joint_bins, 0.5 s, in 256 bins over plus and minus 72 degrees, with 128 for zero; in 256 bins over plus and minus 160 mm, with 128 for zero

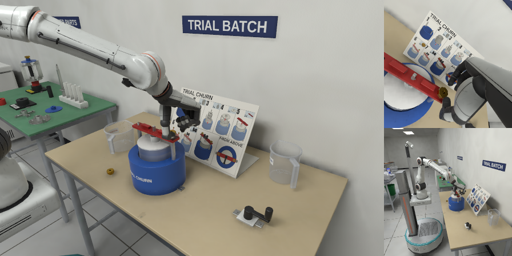R joints 46 11 105 25 51 -82, 537 -331 222, -1 0 -100, 100 0 -1, 21, tips 21 35 155, 24 94 156, 9 62 105, -14 57 93, -30 56 84. Torso joints 458. Base. Camera -44 -884 641, 69 58 -44, 63 -77 -3

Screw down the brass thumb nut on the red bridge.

126 120 137 129 125 129 25 131 132 128 128 128 128 128 128 128 128 128 128 128 128 128 128 128 128 128
